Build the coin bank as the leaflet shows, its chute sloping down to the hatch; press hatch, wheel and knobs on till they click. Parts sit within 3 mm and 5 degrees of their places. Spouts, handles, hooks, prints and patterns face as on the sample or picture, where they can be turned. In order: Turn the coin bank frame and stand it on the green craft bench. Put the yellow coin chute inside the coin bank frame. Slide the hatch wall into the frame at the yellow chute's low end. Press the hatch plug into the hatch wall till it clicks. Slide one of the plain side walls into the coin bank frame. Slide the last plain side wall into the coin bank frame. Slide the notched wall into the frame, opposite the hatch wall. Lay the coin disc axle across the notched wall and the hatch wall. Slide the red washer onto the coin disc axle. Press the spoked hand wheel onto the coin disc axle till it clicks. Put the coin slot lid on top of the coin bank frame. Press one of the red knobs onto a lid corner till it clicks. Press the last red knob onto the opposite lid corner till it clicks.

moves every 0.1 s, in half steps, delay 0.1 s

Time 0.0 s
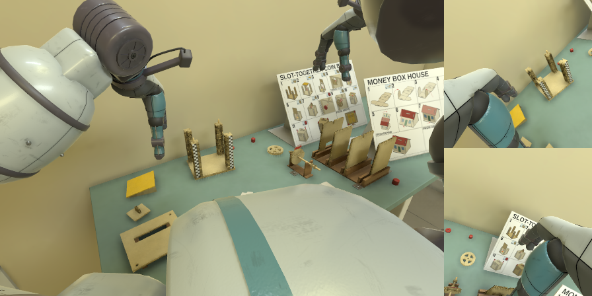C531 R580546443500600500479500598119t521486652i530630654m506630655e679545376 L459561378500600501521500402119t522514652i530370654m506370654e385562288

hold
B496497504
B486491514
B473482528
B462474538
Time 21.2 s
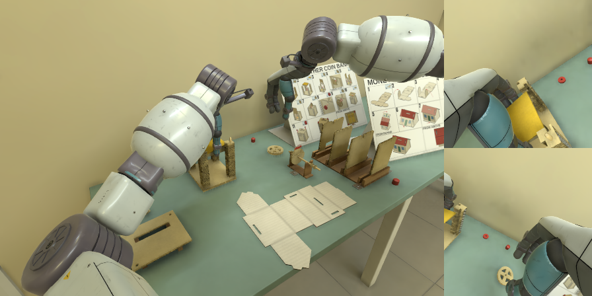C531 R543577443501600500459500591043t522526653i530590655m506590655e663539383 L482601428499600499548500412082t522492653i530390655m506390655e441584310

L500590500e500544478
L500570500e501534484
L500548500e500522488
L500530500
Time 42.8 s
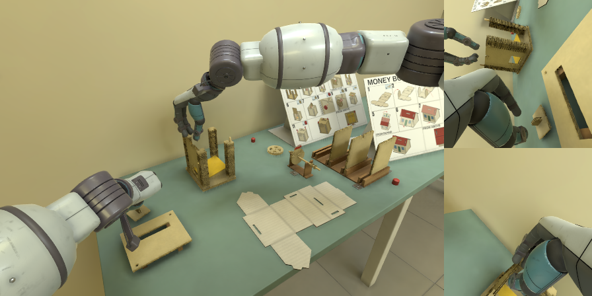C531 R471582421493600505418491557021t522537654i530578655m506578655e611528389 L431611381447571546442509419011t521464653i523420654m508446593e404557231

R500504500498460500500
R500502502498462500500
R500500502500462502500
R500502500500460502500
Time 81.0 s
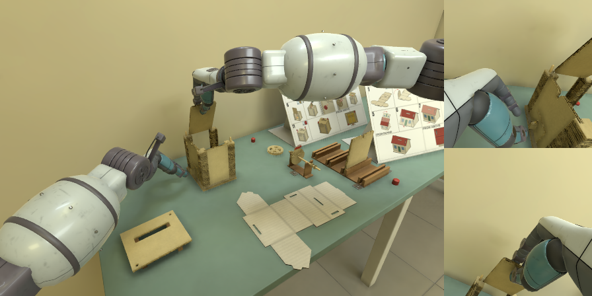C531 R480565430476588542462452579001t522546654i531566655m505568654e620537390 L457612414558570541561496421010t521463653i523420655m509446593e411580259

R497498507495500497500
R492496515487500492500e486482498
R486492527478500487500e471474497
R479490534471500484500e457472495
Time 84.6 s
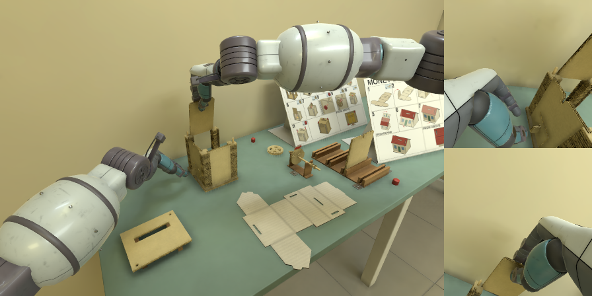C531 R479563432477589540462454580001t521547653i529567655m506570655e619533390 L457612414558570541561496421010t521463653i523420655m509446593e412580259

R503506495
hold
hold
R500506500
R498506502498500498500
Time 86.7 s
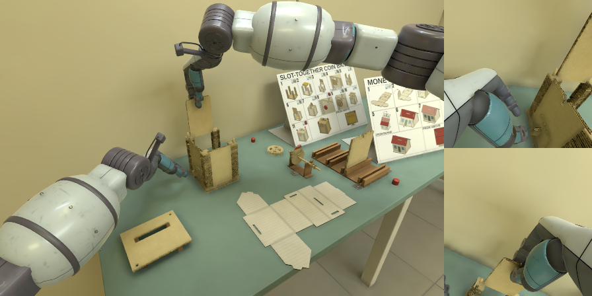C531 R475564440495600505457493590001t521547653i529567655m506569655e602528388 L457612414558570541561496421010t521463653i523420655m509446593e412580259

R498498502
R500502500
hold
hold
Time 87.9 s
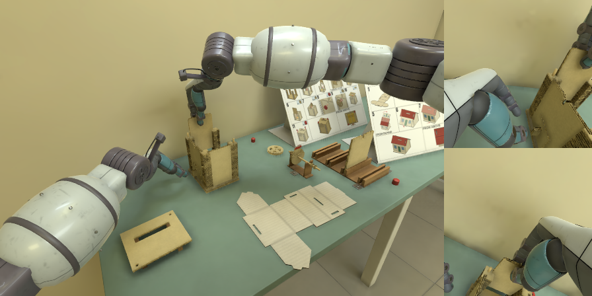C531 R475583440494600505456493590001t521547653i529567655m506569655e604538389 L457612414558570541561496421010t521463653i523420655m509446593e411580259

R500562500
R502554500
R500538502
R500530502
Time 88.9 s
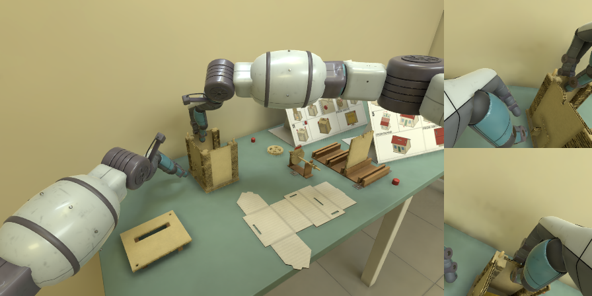C531 R475595440494600505456493590003t521545654i530568656m506569655e604544390 L457612414558570541561496421010t521463653i523420655m509446593e412580259

Rt499500500i500499500m500499500
Rt500499500i500501500m500501500
hold
Rt500499500i500501500m500501500
Ri500501500m500502500
Rt500495500i500505500m500505500
Rt501491500i500511499m500508500
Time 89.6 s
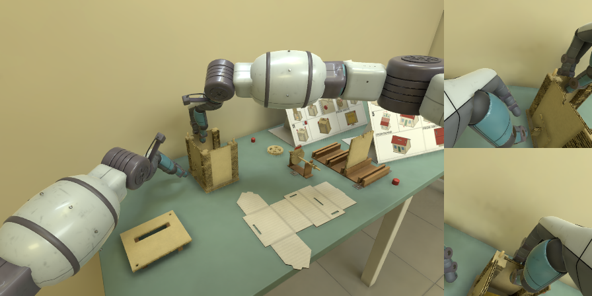C531 R475595440494600505456493590006t521544654i530569656m506572655e604544390 L457612414558570541561496421010t521463653i523420655m509446593e412580259

Rm500507500
Rt500496500
Ri500502500
Rt500501500
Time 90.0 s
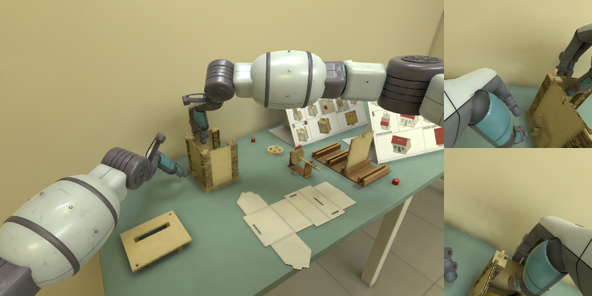C531 R475595440494600505456493590023t521536654i530580655m506579655e604544390 L457612414558570541561496421010t521463653i523420655m509446593e412580259

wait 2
R500490500
R500474500e500482500
R510452498e510468500
R528432497
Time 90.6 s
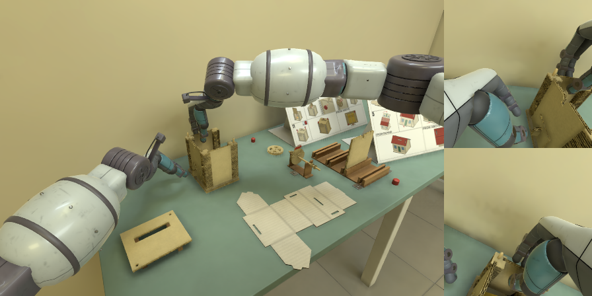C531 R475592440494600505456493590022t521537654i530580655m506579655e605541390 L457612414558570541561496421010t521463653i523420655m509446593e412580259

R556438495
R587468490
R610494488498498498500e608492503
R617502487
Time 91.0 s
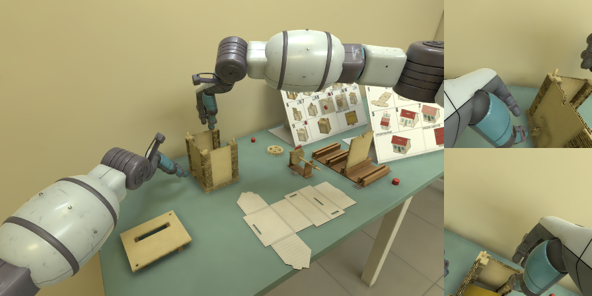C531 R489582438494600505456492590022t521537654i530580655m506579655e622537390 L457612414558570541561496421010t521463653i523420655m509446593e412580259

R615502485498498498500
R615506485e612502488
R613502488497498496500
R615502487
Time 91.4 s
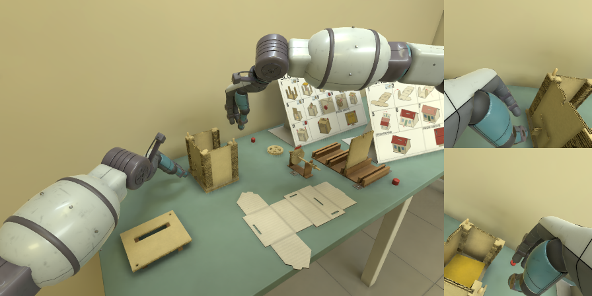C531 R513582435494600505455493589022t521537654i530580655m506579655e646537388 L457612414558570541561496421010t521463653i523420655m509446593e411580259

R615502485
R617504485e604506467
R615502485498500498500e601502461
R613502486497498496500e602500455
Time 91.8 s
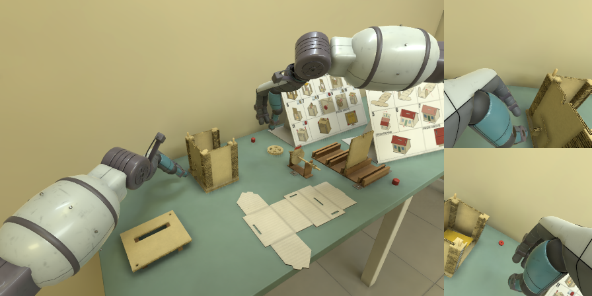C531 R538582432495600505454494589022t521537654i530580655m506579655e669539381 L457612414558570541561496421010t521463653i523420655m509446593e411581259

R613500488e601500449
R615504485e597508446
R613504486496498499500e598510439
R613502488e589510437
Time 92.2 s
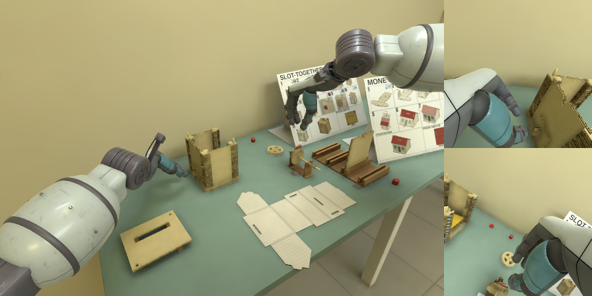C531 R562582429496600504453495588022t521537654i530580655m506579655e690540369 L457612414558570541561496421010t521463653i523420655m509446593e411580259

R613500488e588508431
R613502486498500498500e583506428
R611506486
R608512489497498496500
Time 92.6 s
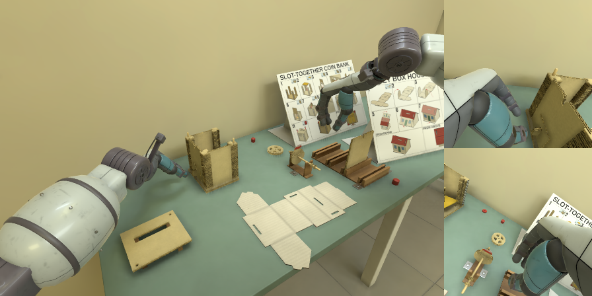C531 R586582427497600503453496588022t521537654i530580655m506579655e708542354 L457612414558570541561496421010t521463653i523420655m509446593e411580259

R591518489
R564516494
R536512496
hold
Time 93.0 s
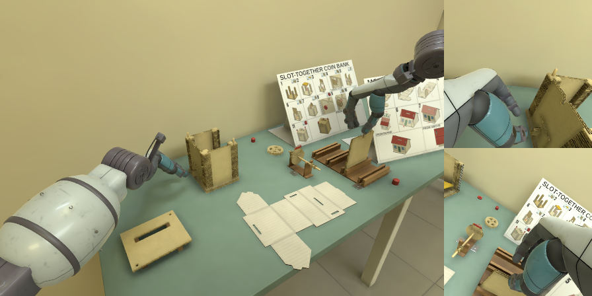C531 R603586425498600502452497588022t521537654i530580655m506579655e717544343 L457612414558570541561496421010t521463653i523420655m509446593e411580259

hold
hold
hold
R502510502
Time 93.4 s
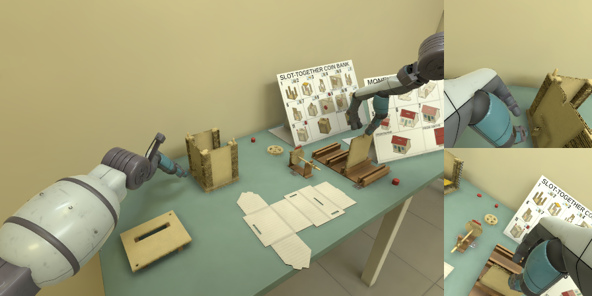C531 R604586424499600502452497588022t521537654i530580655m506579655e717544343 L457612414558570541561496421010t521463653i523420655m509446593e411580259

R504520501500498500500
R504534501
R502540502502498500500
R502538500
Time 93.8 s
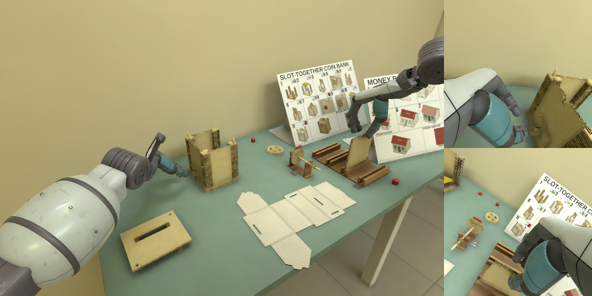C531 R604591425499600502451497587022t521537654i530580655m506579655e718545342 L457612414558570541561496421010t521463653i523420655m509446593e411580259

R502528498500498500500
R500514500
hold
hold
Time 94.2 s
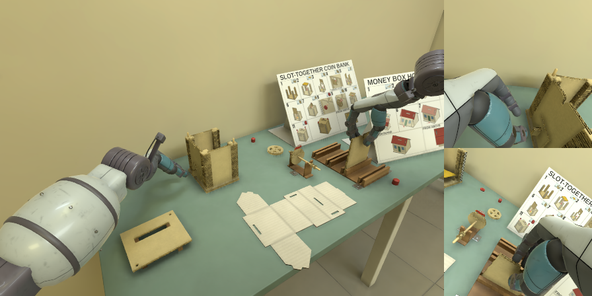C531 R604596425499600503450497587022t521537654i530580655m506579655e718546342 L457612414558570541561496421010t521463653i523420655m509446593e411580259

hold
Rt500504500i500496500m500496500
Rt500506500i500495500m500494500
Rt500506500i500494500
Rt500505500i500494500m500494500
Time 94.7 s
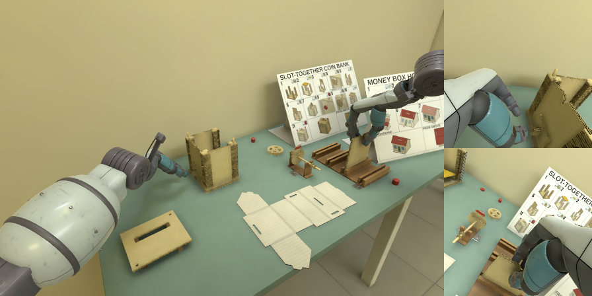C531 R604596425499600503450497587012t521542654i530575655m506574655e718546342 L457612414558570541561496421010t521463653i523420655m509446593e411580259

Rt500505500i500494500m500494500
Rt500505500i500494500m500494500
Rt500505500i500494500m500494500
Rt500503499i500498499m500498499
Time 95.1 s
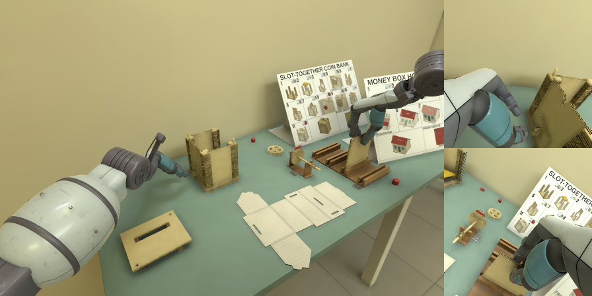C531 R604596425499600503450497587003t522545654i530569655m506569656e718546342 L457612414558570541561496421010t521463653i523420655m509446593e411580259

Rt501509497i500495498m500498498
Rt501515495i500493497m500496497
Rt501515494i500491496m500495497
Rt501515495i500490496m500494497
hold
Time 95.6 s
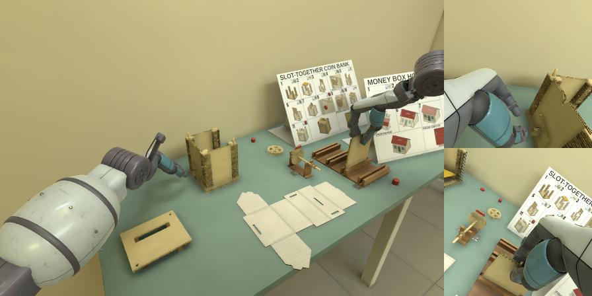C531 R604596425499600503450497587001t522547653i530568654m506568655e718546342 L457612414558570541561496421010t521463653i523420655m509446593e411580259

hold
R500484500
R500466500
R494442501500498500500e497480507
R486430500500494500500e492478511
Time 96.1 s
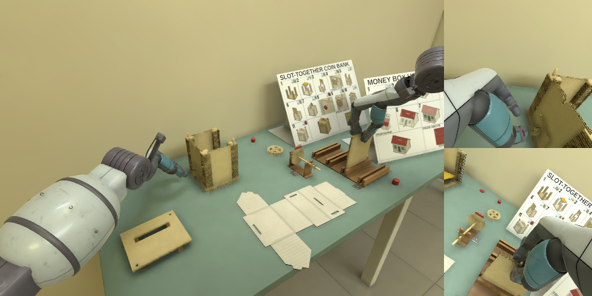C531 R604591425499600502450497586001t522547653i530568654m506568655e718544342 L457612414558570541561496421010t521463653i523420655m509446593e411580259

R462432506501482504500
R441448510501470508500
R427458512502464512500
R425466512502464512500
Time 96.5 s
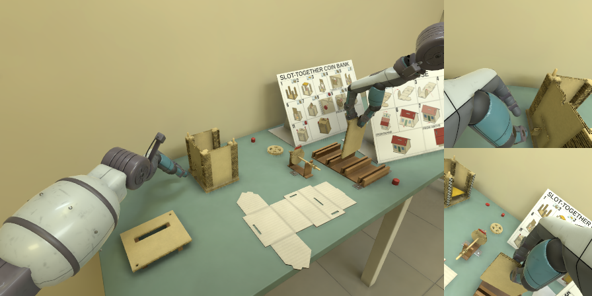C531 R595578426494600503437494578001t522547653i530568654m506568655e712542348 L457612414558570541561496421010t521463653i523420655m509446593e411580259

R425468512502464512500
R425468512504464512500
R425468512504464513500
R427470512502464514500e453498544
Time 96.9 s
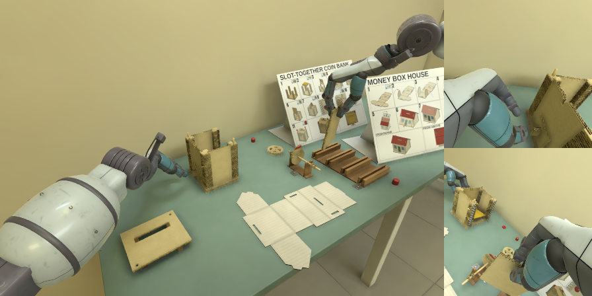C531 R579571428486599503420487558001t522547653i530568654m506568655e704542358 L457612414558570541561496421010t521463653i523420655m509446593e411580259

R425472512502462512500e449494545
R423474513502462512500
R421480513502464512500
R421490513502464512500
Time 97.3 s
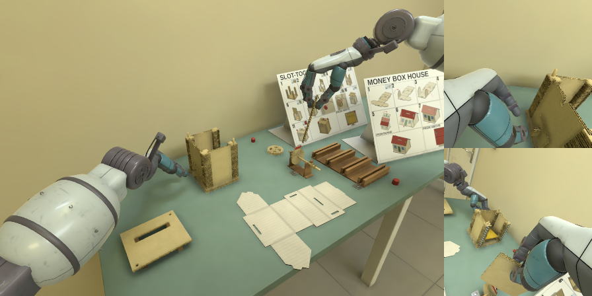C531 R562565431477597499408479534001t522547653i530568654m506568655e691542368 L457612414558570541561496421010t521463653i523420655m509446593e412580259

R419492515504464512500
R419492515504464512500
R419492513502464512500e416516546
R419492513502464512500
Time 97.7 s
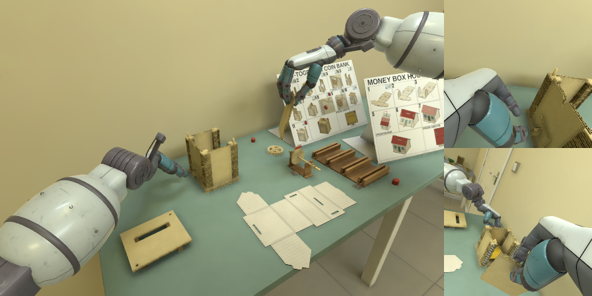C531 R545563434470595494405471508001t522547653i530568654m506568655e674546378 L457612414558570541561496421010t521463653i523420655m509446593e411580259

R419492513504464512500
R419490515504464512500
R419494515504464512500e388512534
R417494516502464512500e379506530
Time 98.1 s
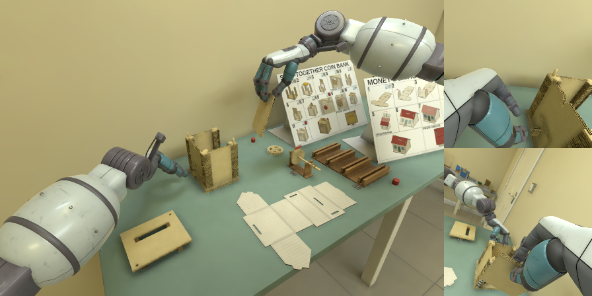C531 R527561436465593487409463482001t522547653i530568654m506568655e652550387 L457612414558570541561496421010t521463653i523420655m509446593e411580259

R419494515504464510500
R425498512503466508500
R443502509503474506500
R464506506501484504500
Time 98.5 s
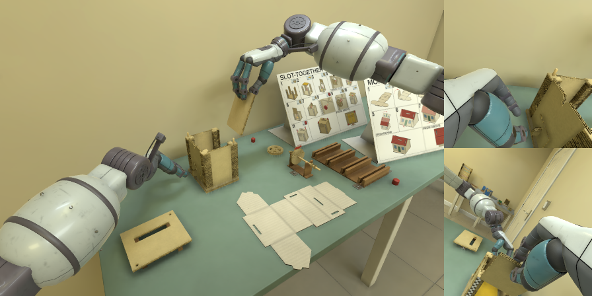C531 R511561439462590479419457459001t522547653i530568654m506568655e626550391 L457612414558570541561496421010t521463653i523420655m509446593e411580259

R487504504
R498502502502500502500
hold
hold
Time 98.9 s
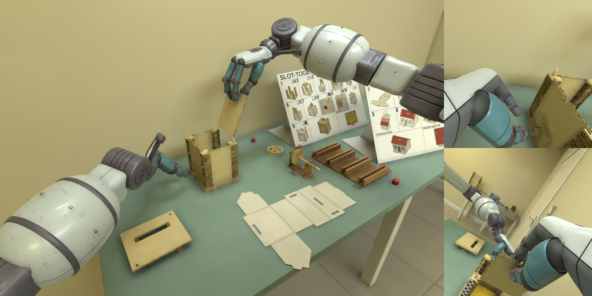C531 R508561440462590478422456455001t522547653i530568654m506568655e623550391 L457612414558570541561496421010t521463653i523420655m509446593e411580259

R498506498498500502500
R500512498499500504500
R502516498497500505500
R502514498497500507500
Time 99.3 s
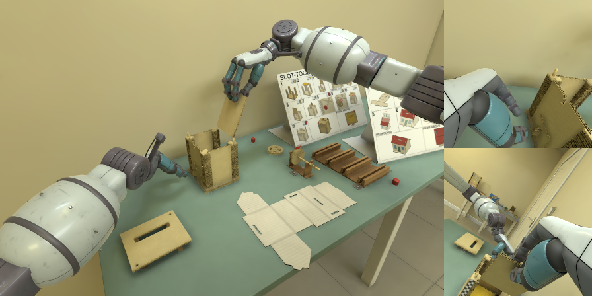C531 R508563439460589478423454456001t522547653i530568654m506568655e624553391 L457612414558570541561496421010t521463653i523420655m509446593e411580259

R500512498
R500510500e504500501
R500504500
R502502502
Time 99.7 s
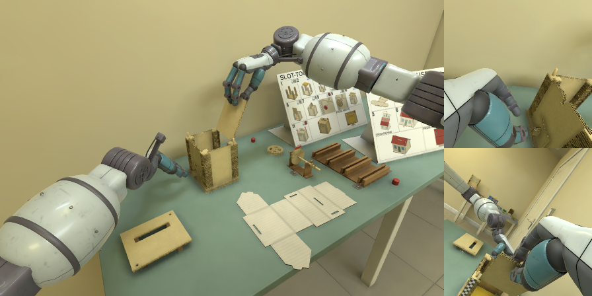C531 R508565439458588477424452456001t522547653i530568654m506568655e625554391 L457612414558570541561496421010t521463653i523420655m509446593e411580259

R502502502
R505502503
R505502503
hold
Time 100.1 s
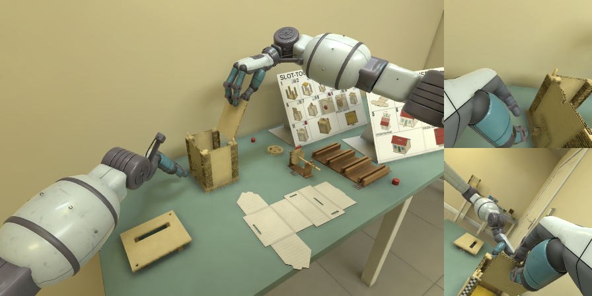C531 R508566439458588477424452456001t522547653i530568654m506568655e625554391 L457612414558570541561496421010t521463653i523420655m509446593e411580259

R495498497503500493500
R487496492508500487500
R473490484513500478500
R466490479518500471500
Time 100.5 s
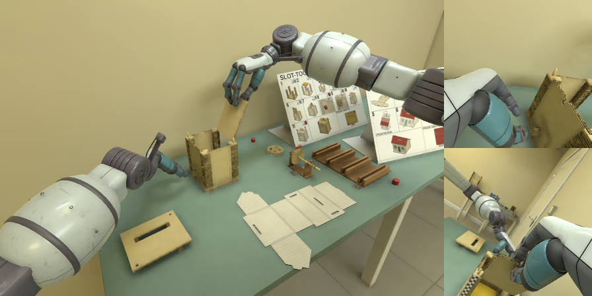C531 R507566439464591480421458455001t522547653i530568654m506568655e623550391 L457612414558570541561496421010t521463653i523420655m509446593e411580259

R462490476519500467500
R462494476519500467500e455438497
R460500478519500468500e454442493
R465504481518500471500e454452491
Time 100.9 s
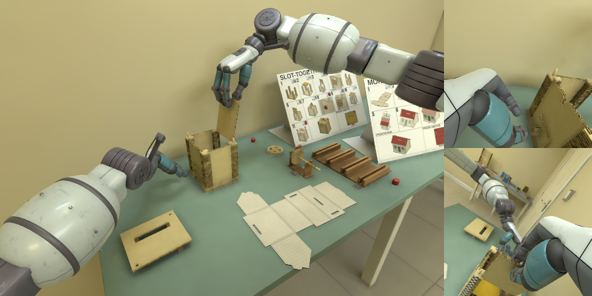C531 R500564434486599492415484451001t522547653i530568654m506568654e613538390 L457612414558570541561496421010t521463653i523420655m509446593e411580259

R478504487511500482500
hold
hold
hold
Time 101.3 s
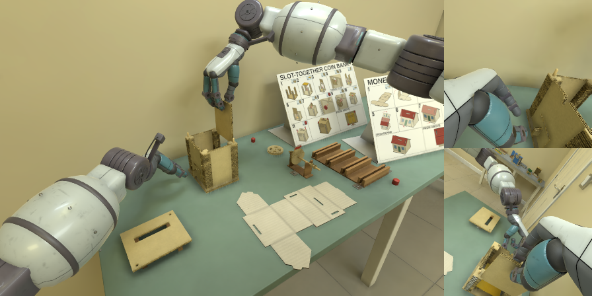C531 R497564432497600499413497450001t522547653i530568654m506568654e609534390 L457612414558570541561496421010t521463653i523420655m509446593e411580259

R500514500
R500530500498500502500
R500550502
R501562504
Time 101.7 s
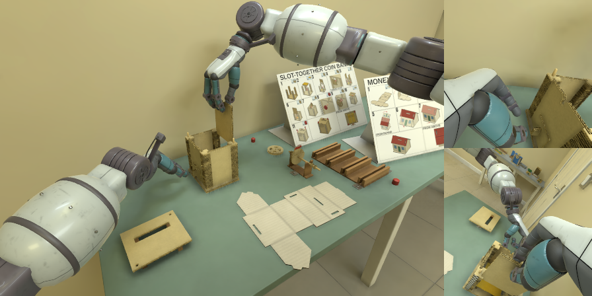C531 R497568432496600499413496450001t522547653i530568654m506568654e610538390 L457612414558570541561496421010t521463653i523420655m509446593e411580259

R500574502t502515495i499490497e512536502
R500580500e514536502
R500582500e509538503
R500578502e506538501
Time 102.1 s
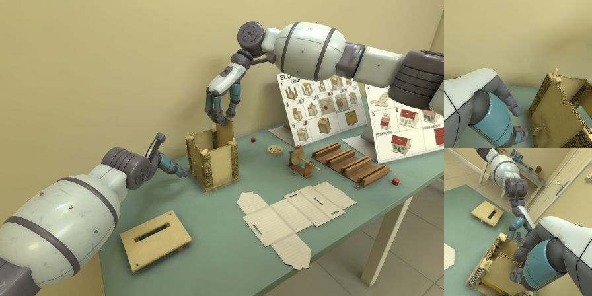C531 R497580432496600498413496450001t522547653i530568655m506568654e612543390 L457612414558570541561496421010t521463653i523420655m509446593e411580259

R500564502e504532501
R500550502e506524499
R500540502
R500530500
